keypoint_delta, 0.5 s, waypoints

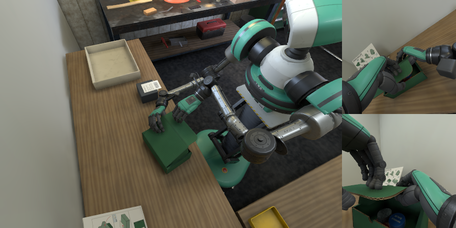R -22 734 404, 25 37 -89, -56 -69 -45, 7, tips 10 33 124, 22 52 124, 4 58 124, -12 60 121, -27 60 110. L 60 700 467, -22 97 -14, 81 26 52, 29, tips 15 -24 125, 21 -68 125, 4 -67 124, -12 -69 121, -27 -72 110. Base. Camera 867, 2 83 56, 100 -3 0

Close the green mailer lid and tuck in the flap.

R500498500495495498503505504t510524491i497487494m500498499r501498499l498496499 L506548503447488464450459466t500500500i501498502m500494504r500500500l500500500 B500500500
